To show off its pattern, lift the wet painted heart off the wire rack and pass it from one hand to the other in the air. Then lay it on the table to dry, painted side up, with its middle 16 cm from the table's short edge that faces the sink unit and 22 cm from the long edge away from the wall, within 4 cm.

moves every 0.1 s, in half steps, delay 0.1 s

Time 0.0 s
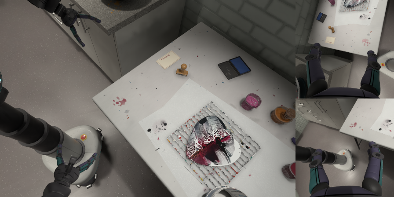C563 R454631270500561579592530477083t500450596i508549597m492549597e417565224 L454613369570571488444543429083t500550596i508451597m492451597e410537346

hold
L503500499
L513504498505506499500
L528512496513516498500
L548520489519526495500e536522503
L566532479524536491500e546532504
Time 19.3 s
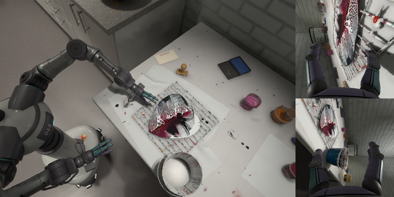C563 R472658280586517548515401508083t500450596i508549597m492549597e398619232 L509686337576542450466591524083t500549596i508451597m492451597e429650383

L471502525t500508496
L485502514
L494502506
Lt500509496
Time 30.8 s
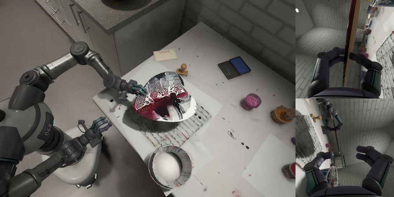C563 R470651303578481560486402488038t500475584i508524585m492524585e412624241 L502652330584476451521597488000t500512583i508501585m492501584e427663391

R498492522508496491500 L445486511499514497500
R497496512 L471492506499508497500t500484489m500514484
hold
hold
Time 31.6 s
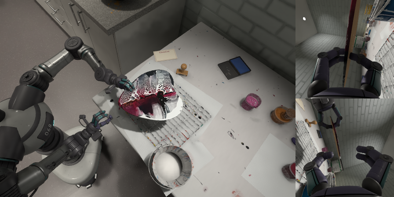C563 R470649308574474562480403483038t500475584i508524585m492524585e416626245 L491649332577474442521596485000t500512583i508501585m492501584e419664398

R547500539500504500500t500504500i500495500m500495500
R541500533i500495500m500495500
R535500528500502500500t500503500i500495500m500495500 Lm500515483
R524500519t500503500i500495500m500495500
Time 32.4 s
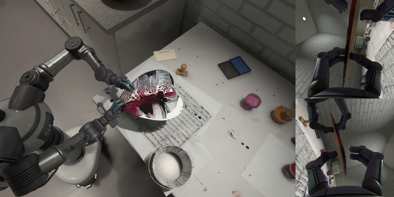C563 R485649319576474559480403484019t500482584i508512585m492512585e423631257 L491649333577474442521596485000t500512583i508501585m492501584e420664398

Rt500504500i500495500m500495500
Rt500505500i500495500m500495500
Rt500505500i500495500m500495500 Lt500484490m500515482
Rt500505500i500495500m500495500
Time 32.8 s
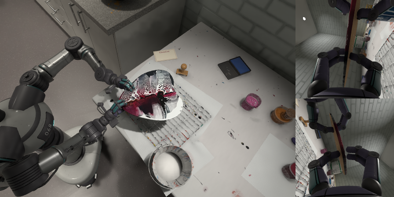C563 R485649319576474559480403484009t500487585i508507585m492507585e423631257 L491649333577474442521596484000t500512583i508501585m492501584e420664398

Rt500502498i500499499m500499499
Rt500507494i500496496m500495496
Rt500512489i500491492m500491492
Rt500515487i500489491m500488490
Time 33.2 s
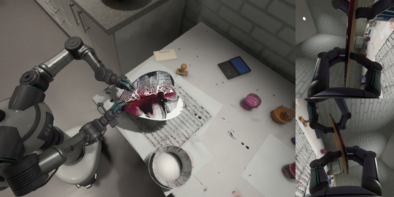C563 R485649319576474559480403484003t500490584i508504584m492504585e423631257 L491649333577474442521596484000t500513584i508501585m492502584e420664398

Rt500514488i500490492m500489491
Rt500516487i500488492m500487491
hold
hold
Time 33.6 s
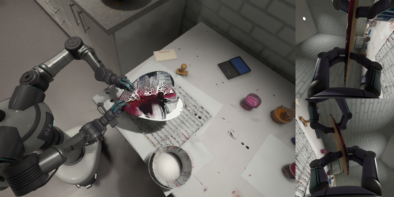C563 R485650319576474560480403484001t500491583i508503583m492503584e423631257 L491649332577474442521596484000t500513584i508501585m492502584e420664398

Ri500488491m500487490
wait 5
R498496499
hold
hold
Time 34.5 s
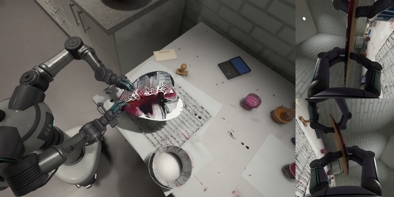C563 R485649319576474560480403484001t500491584i508502584m492503585e423631257 L491649332577474442521597484000t500513584i508501585m492502584e420664398

hold
Lt500491495i500508494m500508494
Lt500501500i500501500m500501500
Li500499500m500499500
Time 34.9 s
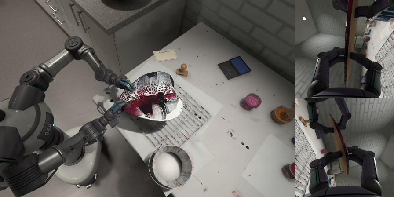C563 R485649319576474560480403484001t500491584i508502584m492503585e423631257 L491649332577474442521597484000t500513584i508501585m492502584e420664398

Ri500487489 L500500500500500500500
Lt500500499i500499499m500499499
Lt500501499i500499499m500499499
Lt500505500i500495499m500495500
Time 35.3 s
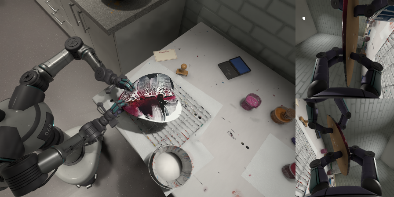C563 R485649319576475560480403484001t500491584i508503585m492503585e423631257 L491650333577474442521597484003t500515584i508499586m492500584e420664398

Lt500507500i500491499m500489501
Lt500507501i500485500m500487501
Lt500507500i500484500m500486501
Rt500516487i500486487m500487489 Lt500508500i500485500m500487500
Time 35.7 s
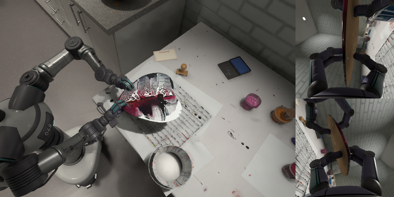C563 R485649319576475560480403484001t500491584i508503585m492503585e423631257 L491650332577474442521597484020t500521584i508489585m492490585e420664398

Lt500510502i500489500m500487500
Lt500510505i500488502m500486502
Lt500510508i500487505m500485505
Lt500512510i500486508m500485508
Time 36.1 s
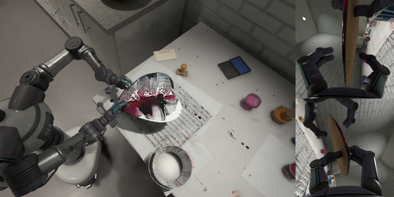C563 R485649319576475560480403484001t500491584i508503585m492503585e423631257 L491650332577474442521597484046t500532588i508474586m492475586e420664398

Lt500511507i500487509m500487509
Lt500512504i500488507m500488507
Lt500506501m500492504
Rt500516488 Lt500505500i500494502m500494502
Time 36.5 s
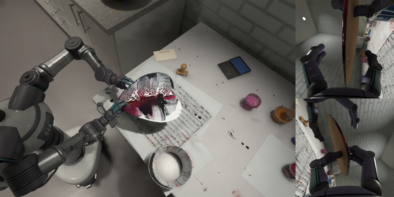C563 R485649319576475560480403484001t500491584i508503585m492503585e423631257 L491650332577474442521597484079t500547596i508457596m492457596e420664398

Li500497501
Li500496500m500496500
L486500508
L464500525
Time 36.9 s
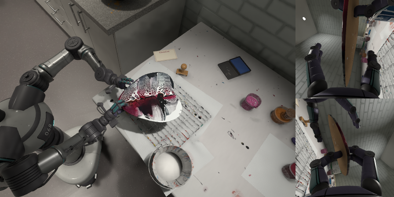C563 R485649319576475560480403484001t500491584i508503585m492503585e423631257 L491650332577474442521597484083t500550596i508452597m492452597e420664398

L448502544504500505500
Ri500486486 L446508556511500513500
L455512557515498518500
L469516549514496520500
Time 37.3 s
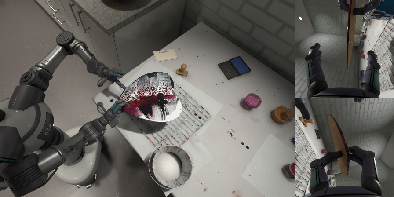C563 R485649319576475560480403484000t500491584i508503585m492503585e423631257 L482651341578479442517598488083t500550596i508450596m492450597e409663405

L478518541514496520500
L491524532513492522500e470484508
L508538518512484523500
L524552507514478524500
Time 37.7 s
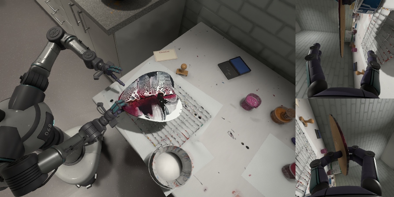C563 R485649319576475560480403484000t500491584i508503585m492502585e423631257 L477656350583499445500600499083t500550596i508450596m492450597e398659409

L531554502514474524500
L532556500514474524500
L532556498512476523500
L529554494509482517500
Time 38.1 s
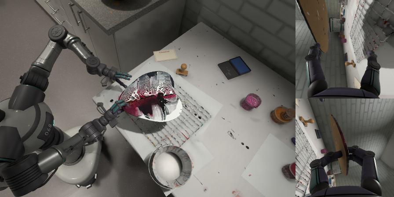C563 R485649319576475560480403484000t500491584i508503585m492502585e423630257 L484668351590519461482598507083t500550596i508450596m492450597e404654406

Rt500515489i500486485 L524552486
L518552481501500503500
L517548480
L513542482
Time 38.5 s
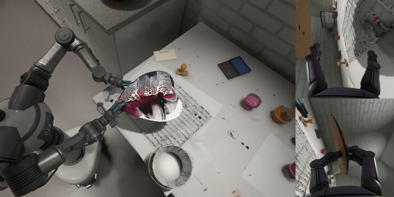C563 R485649319576475560480403484000t500491584i508502584m492502585e423630257 L489678349591526467476597509083t500550596i508450596m492450597e412654401

L509532489500502500500
L508520491
L509508489
L513502487500502500500
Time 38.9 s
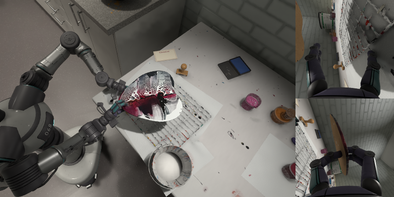C563 R485649319576475560480403484000t500491584i508502584m492502585e423630257 L491686346590526466476597509083t500550596i508450596m492450597e416657399

L515500483
L525500478500502500500
L542500464500504500500
L560500450500506500500
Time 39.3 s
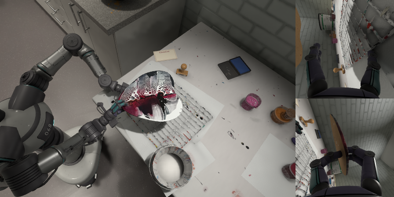C563 R485649319576475560480403484000t500491584i508502584m492502585e423630257 L496686341590526464476597510083t500551596i508450596m492450597e420657396

L572500441500506500500
L579500437t500499500
L582500437500498500500
L580498436499492497500
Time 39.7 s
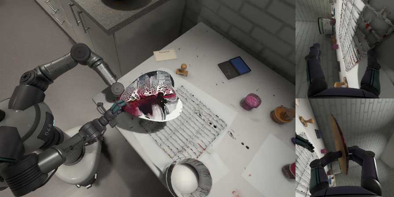C563 R485649319576475559480403484000t500491584i508502584m492502585e423630257 L511686329588526462476596511083t500550596i508450596m492450597e432656382

L576498438499486495500e539528395
L566498444495482488500
L551498453493482477500
L536498466491486472500
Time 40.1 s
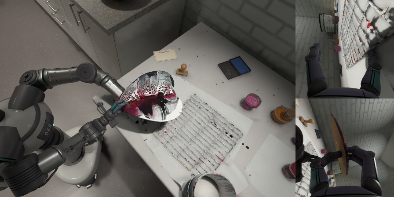C563 R485649319576475559480403484000t500491584i508502584m492502585e423630257 L526686316593520470481598506083t500550596i508450596m492450597e440662360

L524500479494492475500t500499501
L515500486495498481500
L514496488493500480500
L512498488494500483500
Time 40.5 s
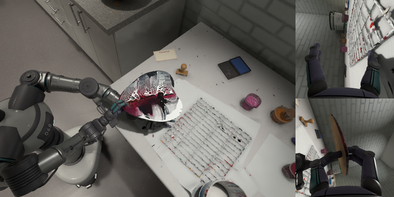C563 R485649319576475560480403484000t500491584i508502584m492502585e423630257 L531686311597503474497600501083t500551596i508450596m492450597e441673347

L504502493e488522442
L501500498e493506473
Le499500495
hold
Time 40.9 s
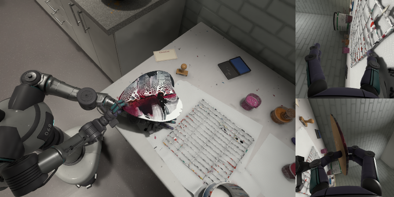C563 R485649319576475560480403484000t500491584i508502584m492502585e423630257 L532686310597497474503600499083t500550596i508450596m492450597e438678337

hold
Lt500500499
hold
hold
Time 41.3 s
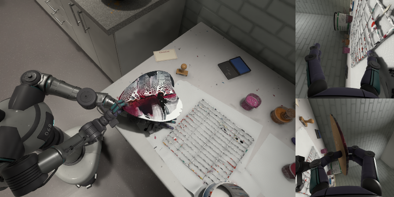C563 R485649319576475560480403484000t500491584i508502584m492502585e423630257 L532686310597497474503600499083t500550596i508450596m492450597e438678337

L495508501502502501500t500501500e507500535
L484500507e516498579
L476482514500500500500e510496594
L469478517502500501500
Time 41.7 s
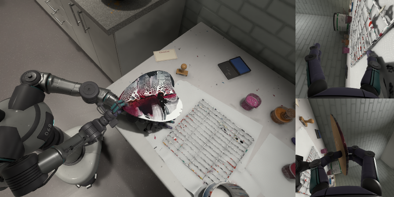C563 R485649319576475560480403484000t500491584i508502584m492502585e423630257 L530686311596497473502600499083t500549596i508450596m492450597e440677344

Rt500515490i500486484 L455482522503502506500
L437484535505504512500
L422486545506506517500
L412488550507508523500
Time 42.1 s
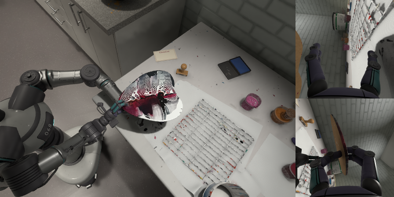C563 R485649319576475560480403484000t500490585i508502584m492502584e423630257 L520682318596504472497600502083t500550596i508450596m492450597e439673364

L408486553508508526500e454450598
L407486554508508526500e445454588
L409486555506506525500e440458578
L414484559507504523500e435464571
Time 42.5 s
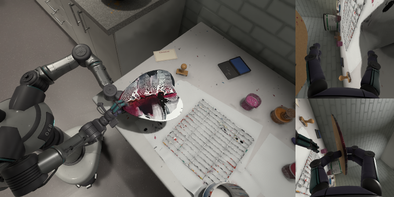C563 R485649319576475560480403484001t500490585i508502584m492502584e422631257 L503680328593520469481598507083t500550596i508450596m492450597e430663385

Rt500516488i500486486m500488490 L431482566505496519500
L450478577504488514500
L467474587502478508500
L476470595501472505500
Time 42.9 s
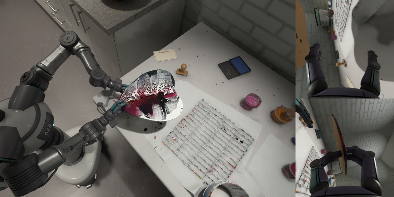C563 R485649319576475560480403484000t500490585i508502583m492501584e423630257 L488676345590535474467594510083t500550596i508450596m492450597e417657399

L484470598500468504500
L486470599500466504500
R498504503501494498500 L485468600501466503500
R494510510501486498500 L485468600501468503500
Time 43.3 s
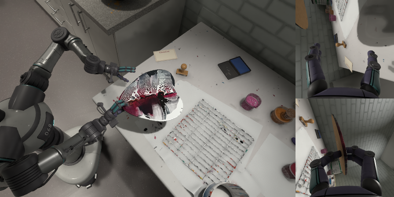C563 R485649319576474560480403484000t500490585i508502583m492501584e423630257 L484670366593538495462593502083t500550596i508450596m492450597e405657406

R492516518500476500500 L486468599501468503500
R490522524500468500500 L486468599501468503500
R489532526500464500500 L486470594499470502500
R488542528498466499500 L487474585499472502500
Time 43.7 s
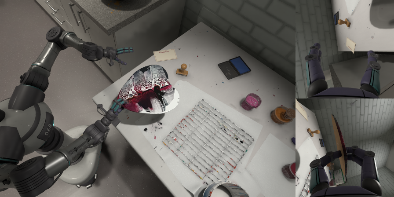C563 R483653324563475573484403480000t500490585i508502583m492501584e425635255 L481663388590540517461592493083t500550596i508450596m492450597e398660409

R487556530497468501500 L489482561501478503500
R488568532497470501500 L494488534501488503500
R488574532496474502500 L498494515
R489574531495476501500
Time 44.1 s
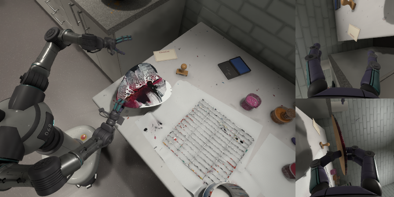C563 R480666330545477586490403479000t500490585i508502583m492501584e431644257 L480660399587541528461591488083t500550596i508450596m492450597e395661410

R493566528493480500500
R497554524492488502500
R500542519491494504500t500517487i500487487
R502536515491498504500
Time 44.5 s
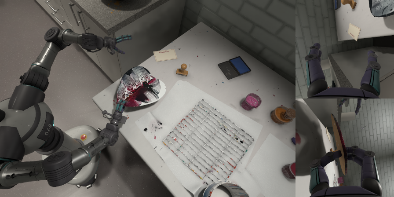C563 R479680336535483592494401484000t500490585i508502583m492501584e434653263 L480660399587541528461591488083t500550596i508450596m492450597e395661410

R503528511489500503500
R503522506489500503500
R502520501489500503500e502506501
R500520500488500505500
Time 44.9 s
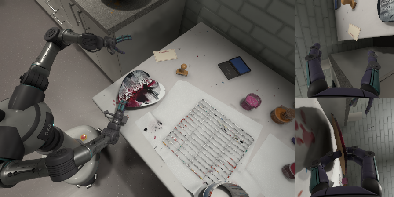C563 R480686338535492593497400492000t500490585i508502583m492501584e434656266 L480660399587541528461591488083t500550596i508450596m492450597e395661410

R500512500
hold
hold
Rt500515488i500488489m500490491
Rt500508495i500494495m500495496
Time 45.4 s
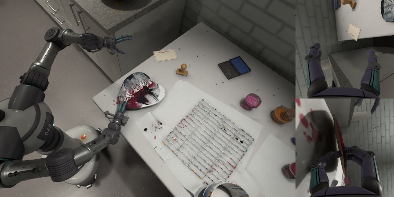C563 R480688338535497594499400497000t500490585i508502583m492501584e434656266 L480660399587541528461591488083t500550596i508450596m492450597e395661410

Rt500499500i500499500m500499500
Ri500501500m500501500
Rt500499500
Ri500501500m500502500
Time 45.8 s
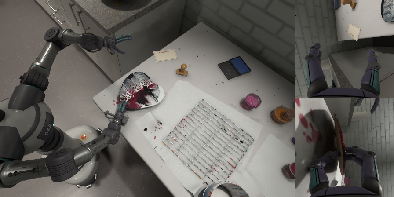C563 R480688338535496594499400497002t500488585i508502584m492501585e434656266 L480660399587541528461591488083t500550596i508450596m492450597e395661410

Rt500498500i500502500m500503500
Rt500495499i500507500m500507500
Rt500492498i500511500m500512500
Rt500489497i500513500m500514500
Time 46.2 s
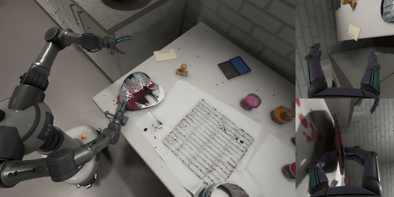C563 R480688338535496594499400496010t500485585i508506584m492506585e434656266 L480660399587541528461591488083t500550596i508450596m492450597e395661410

Rt500486498i500513501m500514500
Rt500483497i500513501m500513500
Rt500480499i500512501m500512501
Rt500477502i500513503m500512503
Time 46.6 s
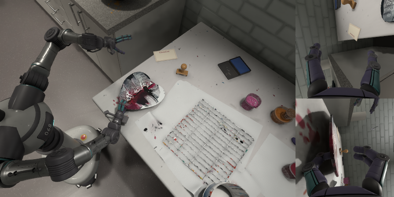C563 R480687339535496594498400496037t500473583i508521585m492522585e434656266 L479660399587541528461591488083t500550596i508450596m492450597e395661410

Rt500476506i500512506m500512506
Rt500475506i500510508m500510508
Rt500473501i500511509m500511509
Rt500476495i500506506m500506506
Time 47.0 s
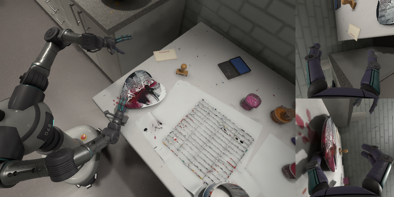C563 R480687338535496594498400496066t500459595i508536592m492536592e434656266 L479660399587541528461591488083t500550596i508450596m492450597e395661410

Ri500506503m500505503
hold
R500508500497500501500
R500506500496500502500
R500506500494500503500t500484491
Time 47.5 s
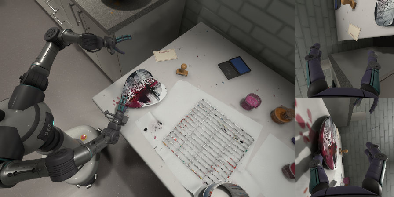C563 R480687338535496594498400496078t500454597i508544596m492543596e434656266 L479660399587541528461591488083t500550596i508450596m492450597e395661410

R498506499491500504500
R499504497491500504500
R499504497491500504500
R499504497491500504500t500485492
